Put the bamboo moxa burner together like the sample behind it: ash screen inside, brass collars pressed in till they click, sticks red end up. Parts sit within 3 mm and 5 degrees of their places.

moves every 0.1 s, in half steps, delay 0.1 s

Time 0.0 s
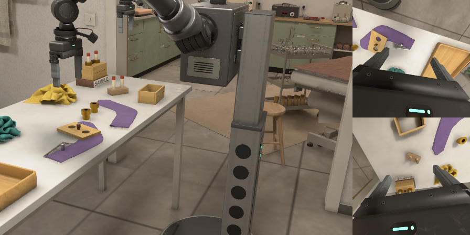C519 R440565750500600500469500405110e502488753 L418579550500600500468500405110e463489512

hold
B500500503
B500500511
B500500523
L502500496 B500500534
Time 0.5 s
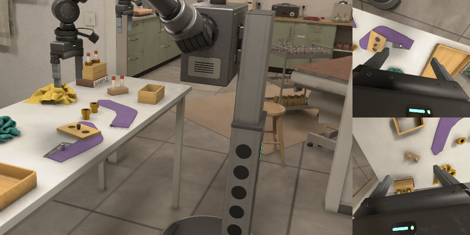C519 R437565748500600500470500405110e501488753 L419579548500600500470500405110e464489511

R498498495 B500500545
B500500555
B500500563
R501500498 L501500498 B500500570
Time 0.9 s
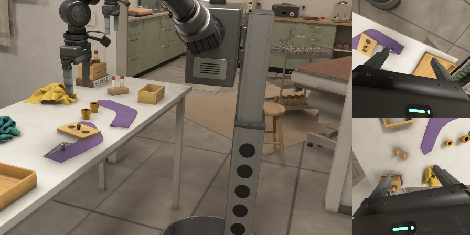C519 R422565731500600500484500401110e486488746 L432579530500600500483500401110e479489501

R501500498 B500500576
B500500580
B500500582
L503500499 B500500584
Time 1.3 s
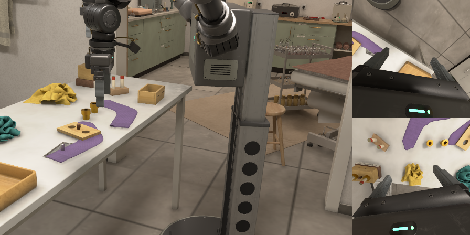C519 R405565704500600500502500400110e462488729 L452579509500600500502500400110e508489489

R500500500 B500500583
B500500580
B500500576
B500500570
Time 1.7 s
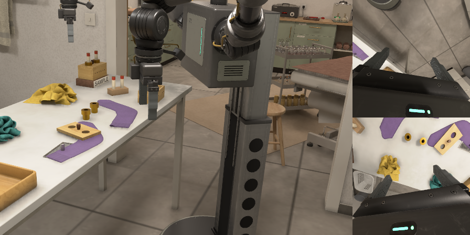C519 R391565667500600500526500403110e441488705 L484579489500600500526500403110e543489482

L499498502 B500500564
B500500555
R500498504 B500500545
L497500501 B500500534
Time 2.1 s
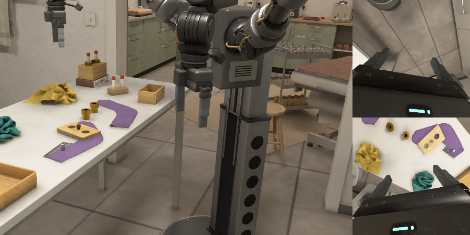C519 R387565634500600500545500411110e429488683 L513579478500600500545500411110e570489483

B500500524
R498502504 L497498503 B500500512
R498502504 L497498503
hold
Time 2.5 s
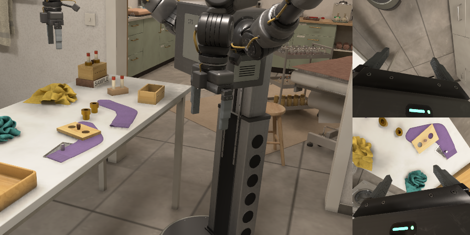C519 R387565625500600500550500414110e425488674 L522579476500600500550500413110e581489485

hold
hold
hold
R507520479500498500494
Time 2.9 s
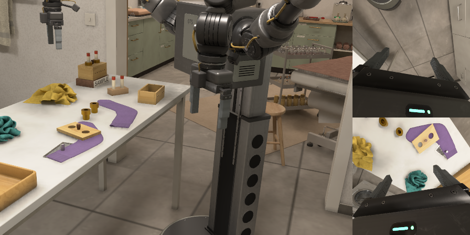C519 R387565625500600500550500413110e425488674 L522579477500600500550500413110e580489485

R513544460500496500484
R519568438500494500500
R522578426500494500485
R524584421500492500500
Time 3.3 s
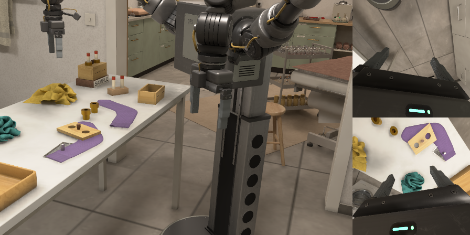C519 R389572619500600500552500415094e423492670 L522579477500600500550500413110e580489485

R526584422500492500491
R526582422498492499500
R525582424498492499490
R523582425497492501500
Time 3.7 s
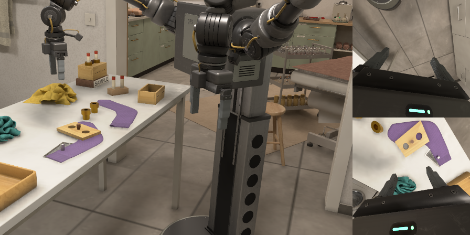C519 R394589603501600501556500417076e419502657 L522579476500600500550500413110e580489485

R525584424499492502491
R523584423499494502500
R524584421500494500491
R523582423500492500500
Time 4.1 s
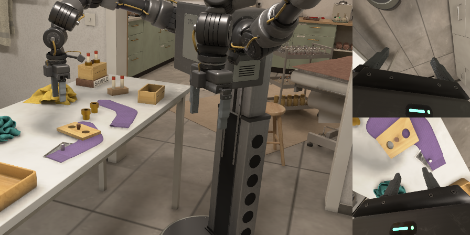C519 R399608586500600500561500421050e419514643 L521579477500600500550500413110e580489485

R525582424500492500490e521576424
R524582425499492502500e524588427
R522582431497494501500e530588432
R514574454e526564450
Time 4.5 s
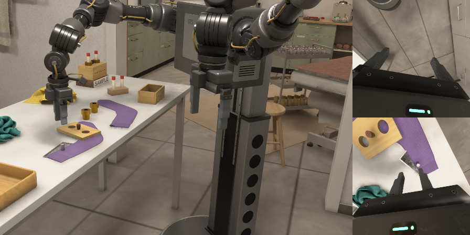C519 R404624571500600500565500424038e423529627 L522579476500600500550500413110e580489485

R506562476499498502500e518548469
R501534494
hold
hold
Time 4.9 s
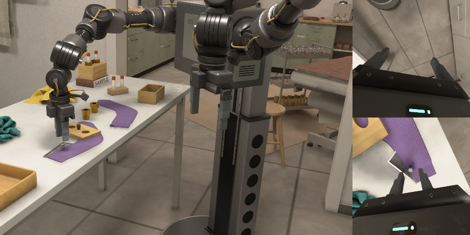C519 R406634566500600500566500425038e428540619 L522579476500600500550500413110e580489485

hold
hold
R497522501
R497544501
R499556502
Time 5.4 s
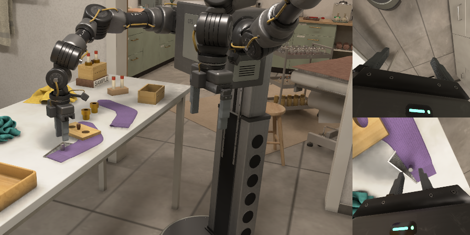C519 R406634566500600500566500425038e427540619 L522579476500600500550500413110e580489485

R500548500
R500530500
hold
hold
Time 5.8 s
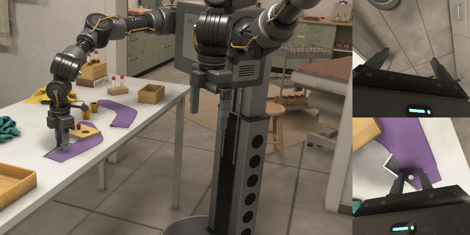C519 R406645567500600500566500425038e429548618 L521579476500600500550500413110e580489485

R499500502500500500470
R499500502
hold
hold
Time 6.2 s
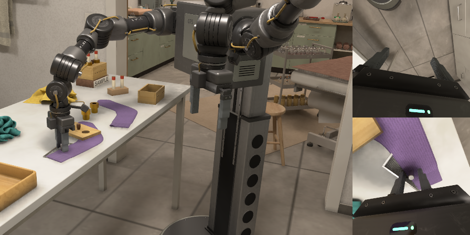C519 R405645567500600500566500425027e429548618 L522579477500600500550500413110e580489485

hold
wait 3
R480498511
R459498523
R442500533
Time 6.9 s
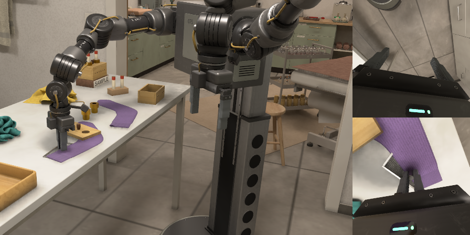C519 R405645567500600500566500425013e429548618 L522579476500600500550500413110e580489485

R443496536
R453478536
R468454534500500500500
R491426529
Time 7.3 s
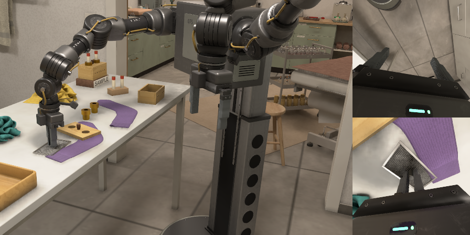C519 R395644573500600500566500425013e427548621 L521579477500600500550500413110e580489485

R508412526
R514418522
R512438516
R508466508
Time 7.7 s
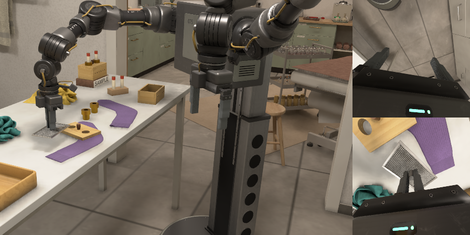C519 R393629579500600500566500425013e421536630 L522579477500600500550500413110e580489485

hold
hold
hold
hold
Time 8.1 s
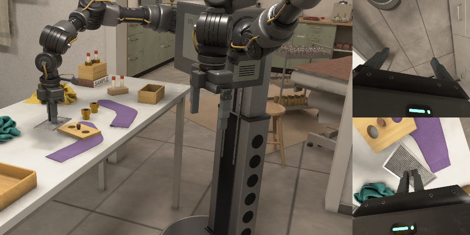C519 R394624580500600500566500425013e420533632 L522579476500600500550500413110e580489485

B499500497
B497500488
B495500474
R500498504 L498498504 B492500459
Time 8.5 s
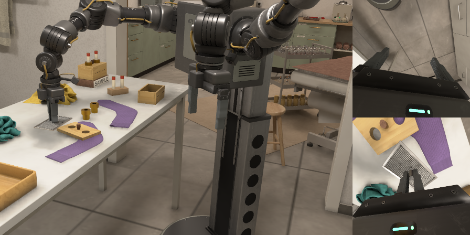C519 R394624583500600500564500423013e421533633 L519579477500600500548500412110e579489485

L496498505 B489501446
R497500507 B487501436
L498498504 B485501429
B484501426
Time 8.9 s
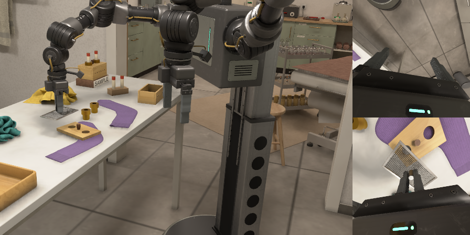C519 R393625612500600500551500414013e426533655 L499579487500600500533500406110e561489484

R502498501 B483501421
L502498501 B484501423
B485501425
B486501432
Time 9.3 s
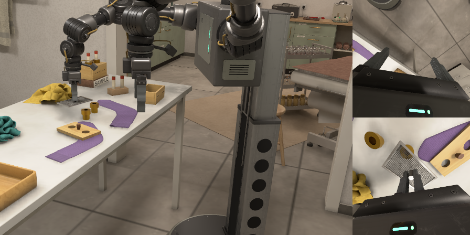C519 R399624650500600500531500405013e441533684 L475579505500600500512500401110e535489488

B487501439
R502498496 B490501451
L503500497 B493500463
R500498496 L502502496 B495500477
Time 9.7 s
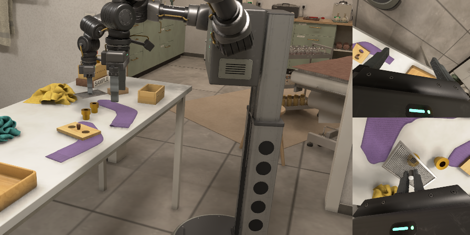C519 R409624677500600500515500401013e457533706 L460579521500600500495500400110e515489496

R498500495 L500502496
R498500495 L502502496
L502500496
hold
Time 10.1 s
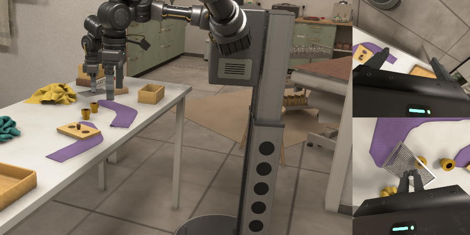C519 R411624680500600500512500401013e462533709 L458579524500600500493500400110e511489498

hold
hold
hold
hold
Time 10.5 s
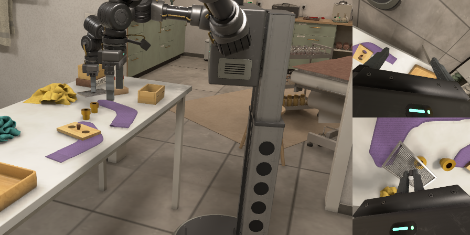C519 R411624680500600500512500401013e462533709 L458579524500600500493500400110e512489498

R502496501
R510478507500498500500
R522460519500494500500
R550464540500486500500
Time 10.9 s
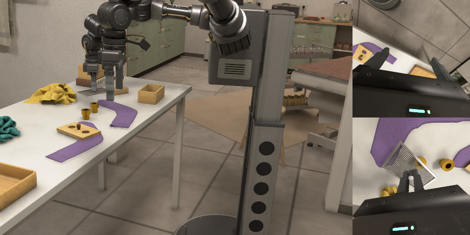C519 R412622681500600500513500401013e462532710 L458579523500600500493500400110e512489498

R575482557500480500500
R588498568498478499500
R589502570499476497500e541482606
R590504568499476497500e545482596
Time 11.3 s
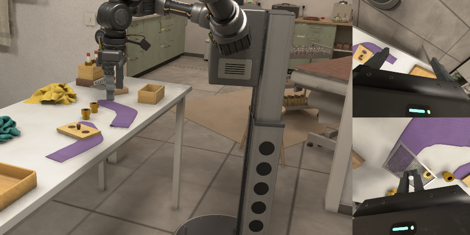C519 R426619692499600500526500403013e467526728 L458579523500600500493500400110e512489498

R591502567501476498500
R592502569500478500500
R588502568500476500500
R589504570501476498500
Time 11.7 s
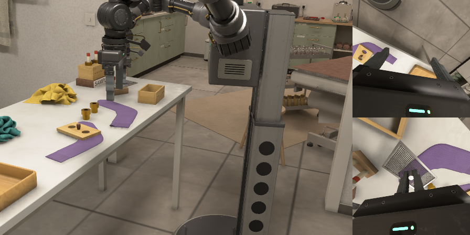C519 R443619706499600500541500409013e476524747 L458579523500600500493500400110e512489498

R589504570501476498500
R590502568501478498500e569496577
R589502566500478500500e573500572
R589506566500476500500e578506570
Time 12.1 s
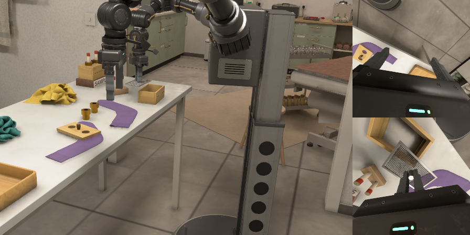C519 R459620718500600500554500416013e488524764 L458579524500600500493500400110e512489498

R580514562500476500500e576516565
R555530544e547522538
R526540520501494498500
R506532505
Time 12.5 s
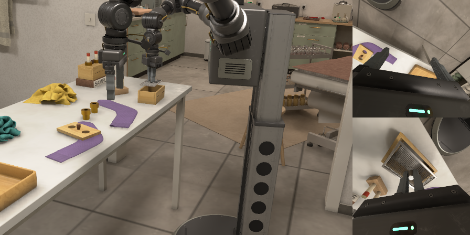C519 R475624730499600500565500424013e502526776 L459579524500600500493500400110e512489498

hold
hold
hold
hold
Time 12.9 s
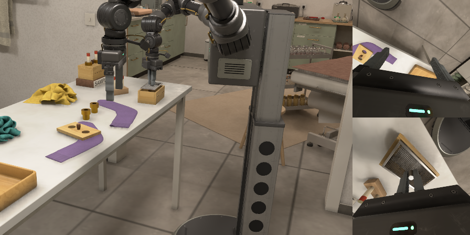C519 R474627730500600500566500425013e502529776 L458579523500600500493500400110e511489498

hold
R498508499
R498516499
R500520500
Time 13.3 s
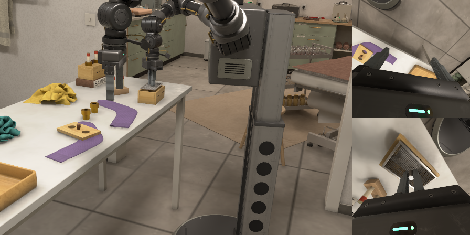C519 R475628730500600500566500425013e502529776 L458579523500600500493500400110e511489498

R499518502
hold
R500504500
hold
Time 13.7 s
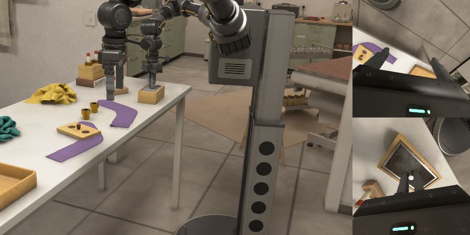C519 R474631730500600500566500425013e501531776 L458579524500600500493500400110e511489498

hold
R500514500e501520503
R500528500e502536505
R502536501e497534501
R500534500e495528498
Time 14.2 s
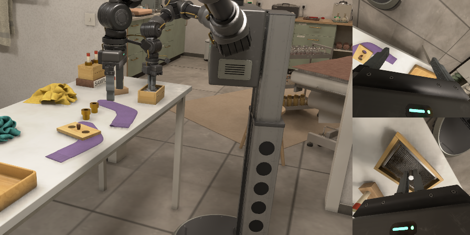C519 R475634730500600500566500425013e501535776 L459579523500600500493500400110e512489498

R500534500e495524498
R501532498e495522498
R500522500e495512498
R500510500500500500515
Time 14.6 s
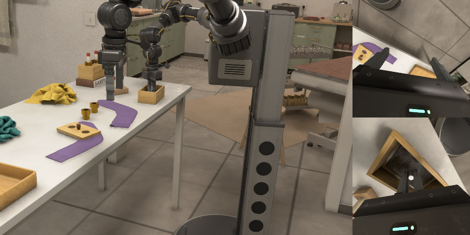C519 R475641730500600500566500425013e500540776 L458579523500600500493500400110e512489498

hold
R500502500
hold
hold
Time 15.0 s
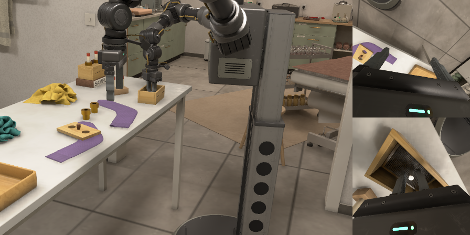C519 R474642730500600500566500425028e499540775 L458579523500600500493500400110e511489497

hold
R502468501
R499440497
R486424476498500504500
R474432451497500503503
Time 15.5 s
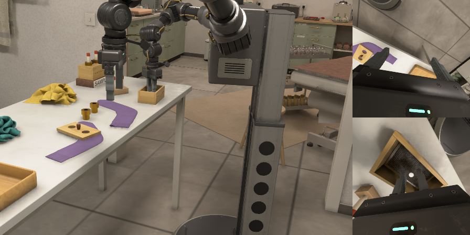C519 R474636730500600500566500425028e501537776 L458579524500600500493500400110e511489498

R458454422496500505500e447470457
R446480404493500506500e428482435
R443498396492500508500
R441498395492500508500
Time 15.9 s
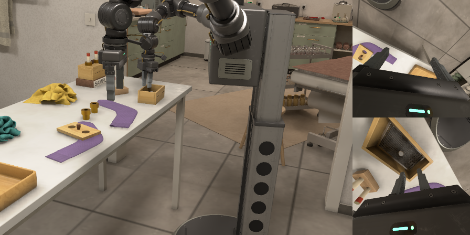C519 R467627717497600497566500425031e492531769 L459579523500600500493500400110e512489498

R443500396494500508500
R443498396494500508500
R443498392491500509503e443504418
R442498393491500509500e449502418
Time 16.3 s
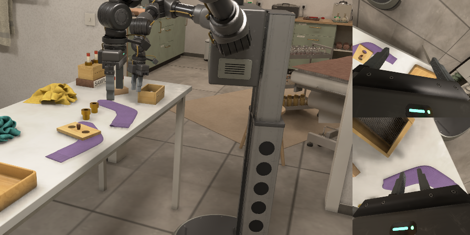C519 R456627696492599493566500425031e479532753 L458579524500600500493500400110e512489498

R441498395491500509500
R443496396492498508500
R443498396492500508500
R443498396494500508500
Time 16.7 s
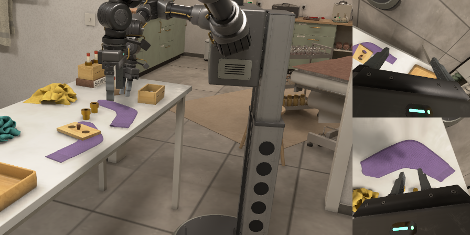C519 R445626675486598488566500425034e469533737 L458579523500600500493500400110e512489498

R443498396493500510500e471506417
R444496394493500510503e474506410
R443496396491500509500e480506412
R443498396491500509500
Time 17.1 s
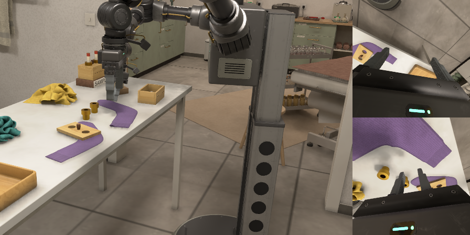C519 R435626657482597484566500425034e463535720 L458579523500600500493500400110e511489498

R441496397491500509500
R441498395494498508500
R443496396494498508500
R443498396493500510503
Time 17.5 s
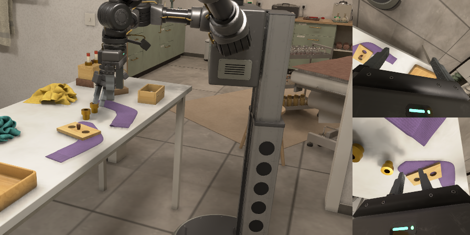C519 R423626633476595478566499425037e461538701 L458579524500600500493500400110e512489498

R442498398493500510500e507516396
R446502404493500510500e512514394
R461518430495500506500
R479536464
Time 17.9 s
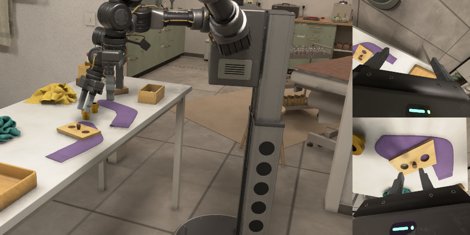C519 R412626613471592474567500425040e462541680 L458579523500600500493500400110e512489498

R491532490
R497514501499500502500
hold
hold
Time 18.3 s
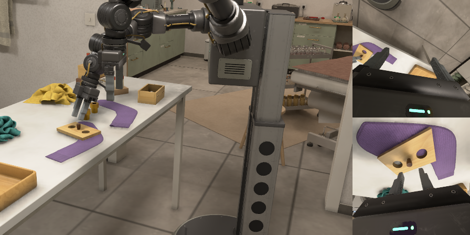C519 R409630608470592473566500425040e464546674 L458579523500600500493500400110e511489498

hold
R501522503
R501542503
R503554503
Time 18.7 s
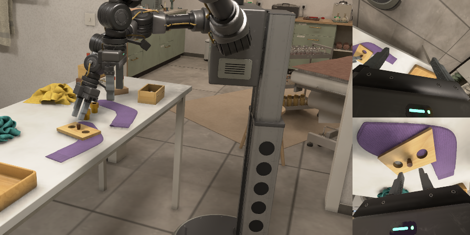C519 R409631608470591473566500425040e464547674 L458579523500600500493500400110e511489498

R499544502
R502528501
hold
R500500500
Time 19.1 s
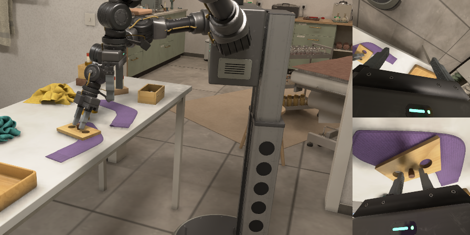C519 R409640608470591473566500425040e465553673 L458579523500600500493500400110e512489498

R499500502500500500469
hold
hold
hold
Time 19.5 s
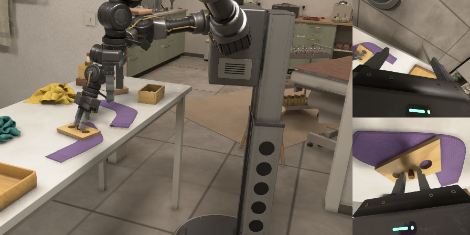C519 R410641608470591473567500425023e465553673 L458579523500600500493500400110e511489498

hold
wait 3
R504468506
R508438517500498500500
R522424545499482502500e479432587
